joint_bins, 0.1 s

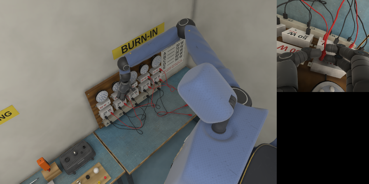R joints 100 44 -117 105 -65 -11 55, 804 -297 277, 23 -5 -97, -7 100 -7, 6, tips 0 -14 158, 15 14 160, -15 14 160. Torso joints 920. Base. Camera 8 395 1424, 47 -50 -73, -78 -61 -8

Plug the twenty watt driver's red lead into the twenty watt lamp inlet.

128 128 128 128 128 128 128 36 128 126 129 128 130 129 128 130 129 128 128 128 128
